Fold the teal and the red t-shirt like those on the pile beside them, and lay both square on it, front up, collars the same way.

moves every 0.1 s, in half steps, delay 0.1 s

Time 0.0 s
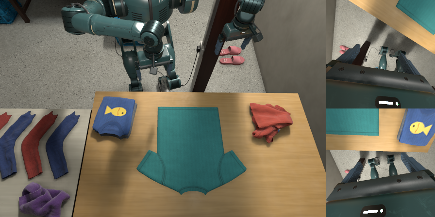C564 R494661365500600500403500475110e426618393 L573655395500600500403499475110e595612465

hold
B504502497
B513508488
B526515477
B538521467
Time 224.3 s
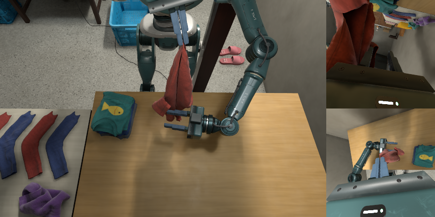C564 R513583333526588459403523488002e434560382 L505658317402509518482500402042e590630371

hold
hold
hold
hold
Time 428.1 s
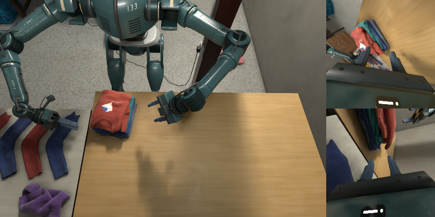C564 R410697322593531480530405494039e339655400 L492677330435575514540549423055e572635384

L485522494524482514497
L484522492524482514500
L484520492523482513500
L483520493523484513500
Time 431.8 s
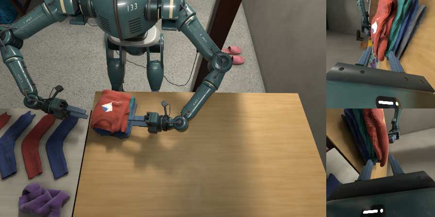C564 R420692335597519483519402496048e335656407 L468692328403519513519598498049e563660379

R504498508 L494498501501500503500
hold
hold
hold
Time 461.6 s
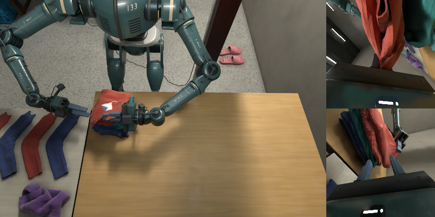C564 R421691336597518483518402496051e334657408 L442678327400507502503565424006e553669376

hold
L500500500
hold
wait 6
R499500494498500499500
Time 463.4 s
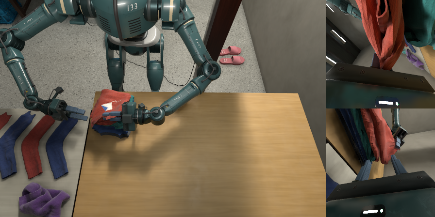C564 R419690332597515482516401503057e336658406 L443678327400507502503564423006e553669376

R498500489496500499500
R496498488496500499503
R498498489496500499500
R498498489494500498500
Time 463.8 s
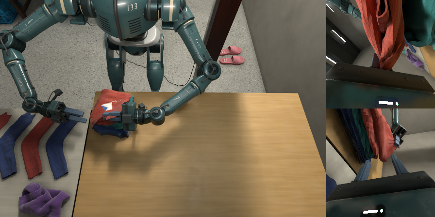C564 R419690330597514482515401505060e337659405 L443678327400507502503564423006e553669376

R498498489494500498500
R498498489494500498503
R498498489496500499500
R499500487494500498500
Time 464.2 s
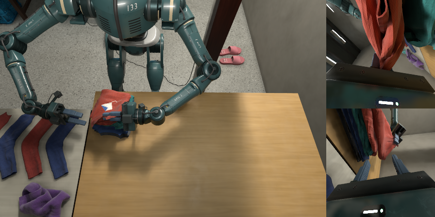C564 R418690327597512481514401510063e338660404 L443678327400507502503564423006e553669376

R501498488493500500500
R501500488493500500503
R499498487493500500500
R499500487493500500500
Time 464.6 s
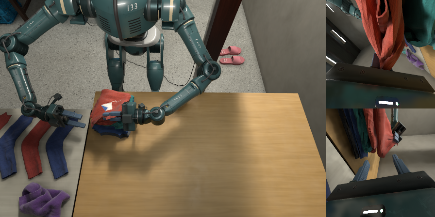C564 R418689325598511481514402515066e339661402 L443678327400507502503564423006e553669376

R501500488493500500500
R504500491493500500500
R504500491493500500500
R505500489492500502503
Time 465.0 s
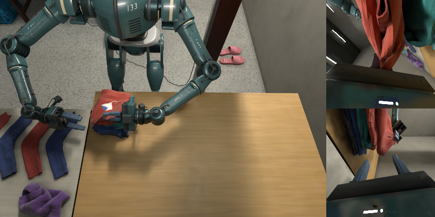C564 R419689322598510480514403520066e341662401 L443678327400507502503564423006e553669376

R505500489492500502500
R507498490492500502500
R507500490493500503500
R508500491494500501500
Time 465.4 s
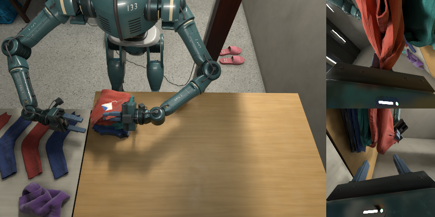C564 R420689320597510480515405526069e343663399 L443678327400507502503564423006e553669376

R510500492493500500500
R509500494492500502500
R509500494492500502500
R509500497492500502500e502498497
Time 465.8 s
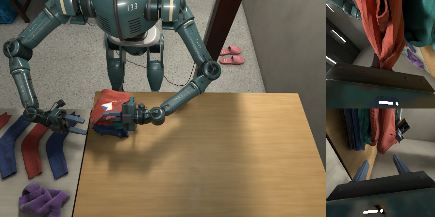C564 R422689318597510480516406531069e344664398 L443678327400507502503564423006e553669376

R511502498492500502500e501496498
R513500499
R513500499
R512498501
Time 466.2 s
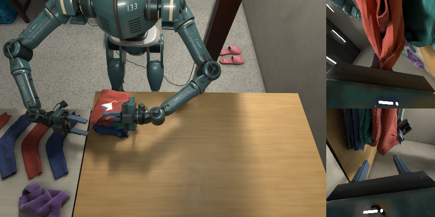C564 R425689318597509479516408535069e345664396 L443678327400507502503564423006e553669376

R512498501
R512500501
R512500501
R510500500
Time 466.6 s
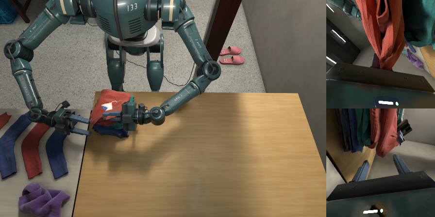C564 R427689318597509479516408535069e345664396 L443678327400507502503564423006e553669376

R510500500
R512502501
R512502501
R513500499
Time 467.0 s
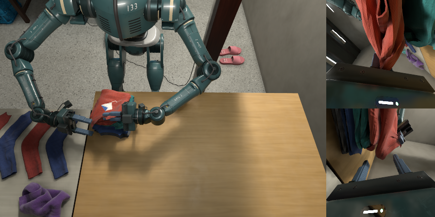C564 R429689318597509479516408535069e346664395 L443678327400507502503564423006e553669376

R513500499
R512500501
R512500501
R512500501
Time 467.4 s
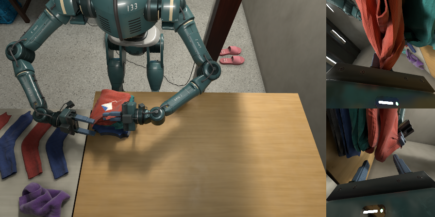C564 R432689318597509479516408535069e347665395 L443678327400507502503564423006e553669376

R511500502
R508500506
R506500509
R503502509
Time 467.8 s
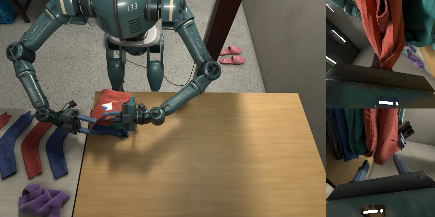C564 R434689319597509479516408535069e347665394 L443678327400507502503564423006e553669376

R502500511
R502500511
R502500511
R502500511
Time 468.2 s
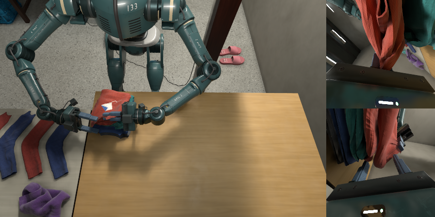C564 R434690321597509479517408535069e346665396 L443678327400507502503564423006e553669376

R501500513
R499500512
R499500512
R502500508
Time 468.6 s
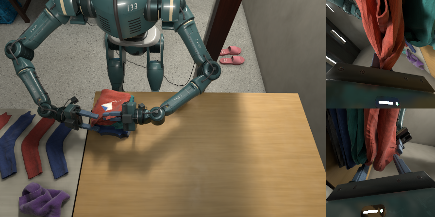C564 R435690324597509479516408535069e344665398 L443678327400507502503564423006e553669376

hold
hold
hold
R500500500497500501500
R499502502494500501500 L500502500502500501500
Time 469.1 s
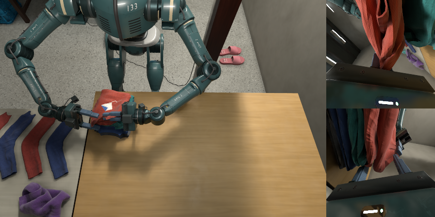C564 R435690324597509479516408535069e344665398 L443678327400507502503564423006e553669376

R499504502492500502495 L499506497
R499504502492502502500 L499506497504500501500
R499504502492502502496 L499506497506500499500
R499504502489500502500 L501508498506500499500
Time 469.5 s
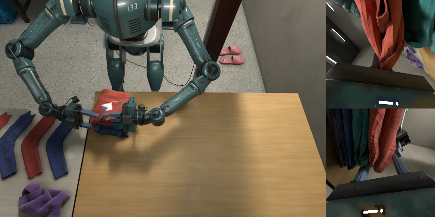C564 R435690325597509478518410540060e344666399 L442679326400507502503566425006e552669376

R499504502487500501496 L499508497506500499500
R499506502486500503500 L499508497506500499500
R499506502486500503496 L499508497504500501500
R499504502486500503500 L499510497504500501500
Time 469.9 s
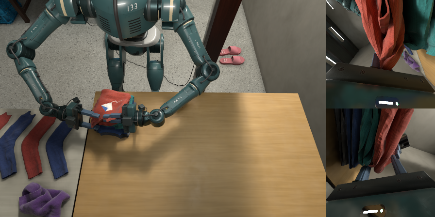C564 R434691325597509477519416550052e344668400 L442681326400507503503569428006e552670376

R501506503489500502496 L499510497506500499500
R499506502489500502500 L499508497506502499500
R499504502489500502497 L499506497506500499500
R499504502489500502500 L499506497504500501500
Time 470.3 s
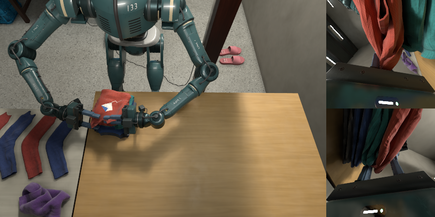C564 R434692325597508476521420556045e344669401 L442682325400507504503572430006e551670376

R501504503489500502495 L499506497504500501500
R501504503492500502500 L499506497
R500502500494500501500 L500504500503500499500
L500502500
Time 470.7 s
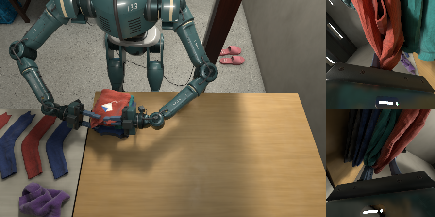C564 R434693326597508476522425562040e344670402 L442684325400507504503574432006e550671376

hold
hold
R502500501500500500503
hold
hold
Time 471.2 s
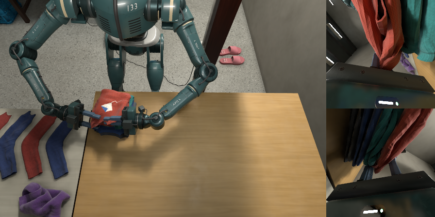C564 R434693326597508476522425562043e344670402 L442684325400507504503574433006e550671375

R500500500500500500497
hold
R499500502500500500490
R498502506500500500490
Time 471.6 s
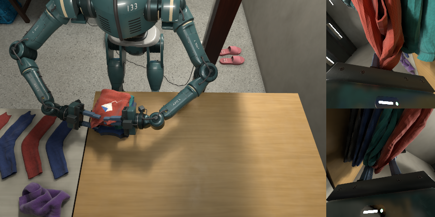C564 R434693326597508476522425562040e344670402 L442684325400507504503574433006e550671375

R502500508500500500491
R502496508
R501494506500500500494
R501494506
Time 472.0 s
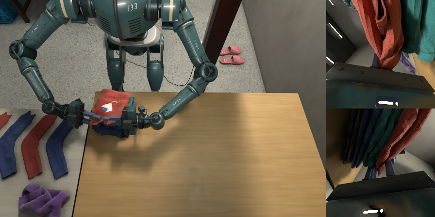C564 R435693327597508476522425562022e343670403 L442684325400507504503574433006e550671375

R502494504500500500493
R502494504
R502494504500500500496
R501494506
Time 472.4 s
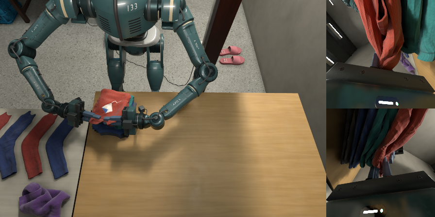C564 R435692328597508476522425562011e343670403 L442684325400507504503574433006e550671376

hold
hold
R500500500
hold
R502500501
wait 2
R500500500
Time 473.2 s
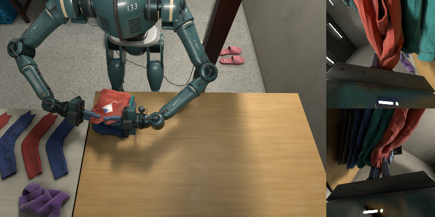C564 R435691329597508476522425562007e342669403 L442684325400507504503574433006e550671376

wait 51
R500494500498500499500 L500496500498500499500
R500488500497500501500 L501494503497500501500
R499486502496500502500 L501492503496500499500
R501484503494500501500 L501492503496500499500
R501482503 L501488503494500501500
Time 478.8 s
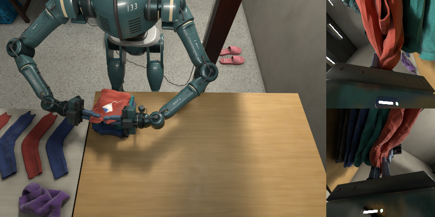C564 R435689329597508475522426564007e341668404 L442683325400507503503573431006e550670376

R501482503496500499500 L501488503494500501500
R501482503494500501500e494486498 L499490504494500501500
R501480503494500501500 L499488504494500501500e506490499
R501480503494500501500 L501488506494500501500
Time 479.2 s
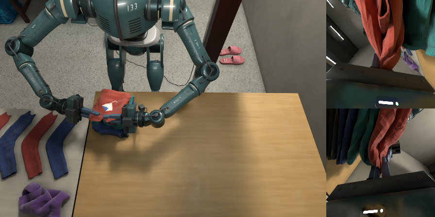C564 R435685330597507475522429566007e340667404 L442680326400507503503570428006e551670376

R501482506492500502500 L502488504493500500500
R501482506492500502500 L501490506493500500500
R501482506492500502500 L501488506494500501500
R500482507493498500500 L501488506494500501500
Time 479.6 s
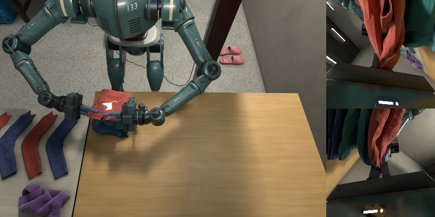C564 R435681331597507475523433570007e339665405 L442678327400507503503566425006e553668376

R500484507494500501500 L501490506494500501500
R500484507494500501500 L499490504496500499500
R502486508494500501500 L499492504496500499500
R501488506494500501500 L502494504496500499500
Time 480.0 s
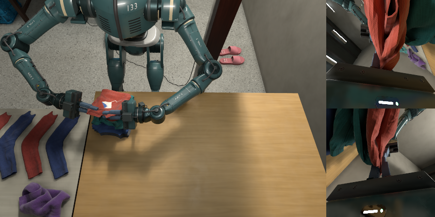C564 R436677333597507475523437574007e338663406 L443675328400507502502563422006e554667376

R501490506494500501500 L502494504497500501500
hold
hold
hold
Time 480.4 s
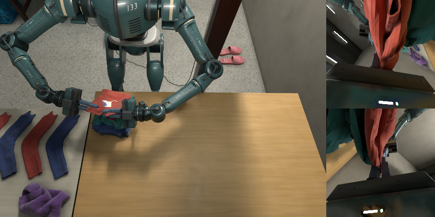C564 R436676334596506475524439575007e337663406 L443674329400507502502562421006e555667377

R500500500
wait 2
R501496503497500501500 L501498503497500501500
R501492506494500501500 L499494504494500501500
R500490507494500501500 L500490507493500500500
R502490508494500501500 L500490507493500500500
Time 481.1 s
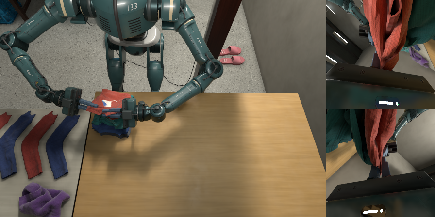C564 R436675334596506474524441577007e337662407 L443674329400506502502560420006e555667377

R502488508493500500500 L502488508493502500500
R502488511493500500500 L502488511492500502500
R501488513492500502500 L501488513492500502500
R501488513492500502500 L501490513492500502500
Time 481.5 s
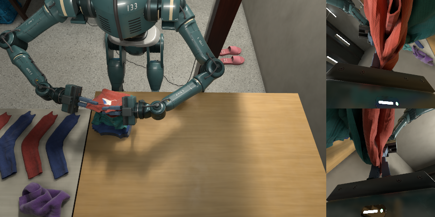C564 R436672337596505474524445580007e336662409 L443671332400506502502555416006e557666378

R502486511492500502500 L501486513492500502500
R504488512492500502500 L501486513492500502500
R503488514492500502500 L503488514492500502500
R500490514492500502500 L503490514493500500500
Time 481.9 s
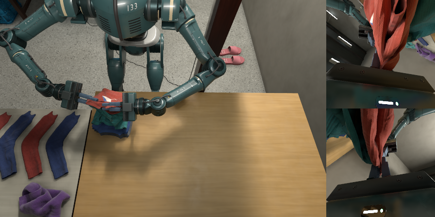C564 R437670339596505474525450583007e335661410 L443669334400505502501550414006e558666379

R501490513493500500500 L503488514493500500500
R501490513494500501500 L501488513493502500500
R502492511494500501500 L501492513494502501500
R502494508494500501500 L502492511494500501500
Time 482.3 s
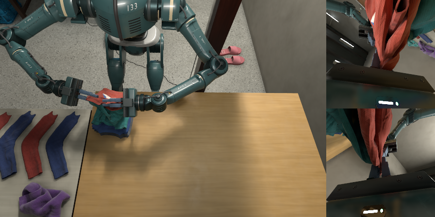C564 R437668342596505473526454585007e334660412 L444666337400505502501545411006e560665380

R501496506
hold
hold
hold
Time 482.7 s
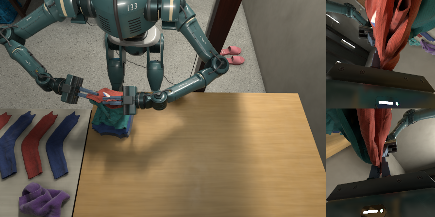C564 R437667343596505473526456586007e333660412 L444665338400504501501543410006e561665380

hold
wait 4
R500500500508500498500 L500502500508500498500
R499502497517500497500 L499502497516500498500
R499502494519500496500 L501502496521500497500
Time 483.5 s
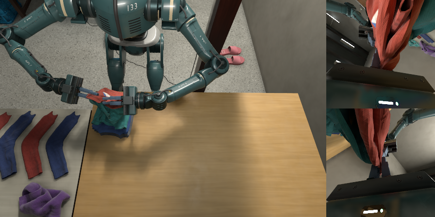C564 R437667343596505474526453584007e333660412 L444666338400505502501547412006e561665380

R501502496522500496500 L499502497524500497500
R499504497527500496500 L499504497526500498500
R498504496528500495500 L499502494528500497500
R499504494529500496500 L499504494531500497500
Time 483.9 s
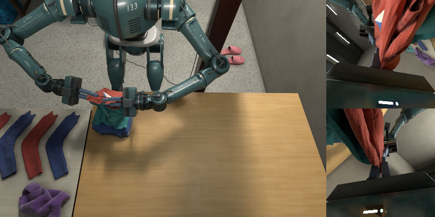C564 R437668342596507475524438574007e333658411 L444666338400506503502562422006e561663379

R499502494531498494500 L499504494531498497500
R501502496531500494500 L501504496531500497500
R499504494532500495500 L501504496532500495500
R499504494533500494500 L499502494532500495500
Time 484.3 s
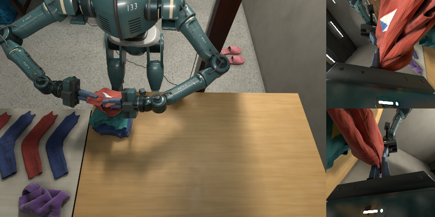C564 R437668341597508476521421558007e334656409 L444667336400508504504579438006e560661378

R499504494532500495500 L499504494531500497500
R499504497529500496500 L498502496531500497500
R501502496528500495500 L499504497529500496500
R501502496528500495500 L501502496527500496500e499486494
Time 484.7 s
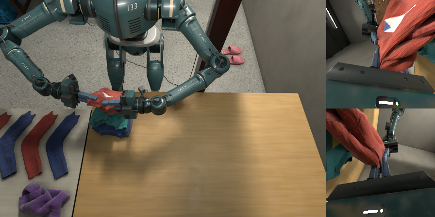C564 R437669340597509479517408536007e334654407 L444668335401510507507592461006e559657376

R499502497525500495500 L501502496526500498500
R499502497522500496500 L499502497523500498500
R499502497518500498500 L499502497518500498500
R499502497511500498500
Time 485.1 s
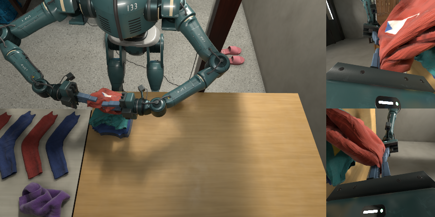C564 R437669339598510480514403521007e334653406 L444668335401510508508597475006e558656375

L500500500503500499500
hold
hold
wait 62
R499502497499500502500e499492497 L499504497
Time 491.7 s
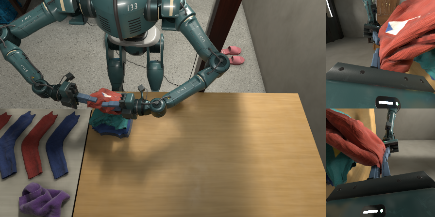C564 R437670339598510481513403519007e335653406 L444668334401510509508597478006e558656374

R499504494497500501500 L499506494
R499506494497500501500 L498506492497500501500
R499508494497500501500 L498508492
R498508492496500502500 L498510492496500499500
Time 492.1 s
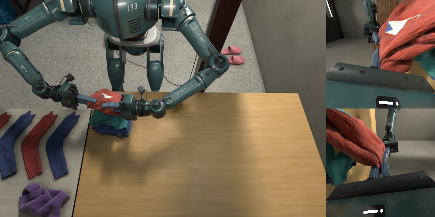C564 R437670338598510481514403520007e335653405 L443669333401510509508597477006e557656374

R500508490494500501500 L498510492494500501500
R498510492494500501500 L498508489494498501500
R498512492496500502500 L498510489
R498510492496500502500 L498512492497500501500
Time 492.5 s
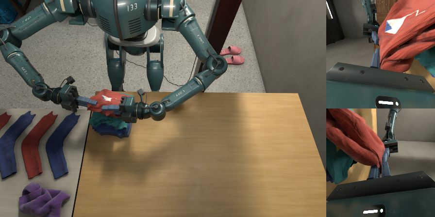C564 R436672336598510480515404524007e336654404 L443671331401510508508596474006e556658374

R500512490496500499500 L498514492497500501500
R498512492 L500512490496500499500
R498510492497500501500 L498512492
R500510493 L500512493497500501500
